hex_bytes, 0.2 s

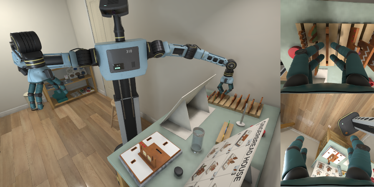R -397 243 498, 0 100 0, 27 0 96, 112, tips 19 -66 131, 19 66 131, -19 66 131, -19 -66 131. L 629 529 965, 0 100 0, 71 0 -71, 15, tips 19 15 131, 19 -15 131, -19 -15 131, -19 15 131. Base. Camera 606, -4 45 89, 100 8 0

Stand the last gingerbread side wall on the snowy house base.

8008008008008008000008008008008008008008008008008008008007FE807807800800800DF4800800800800800800800800800800800800800800800
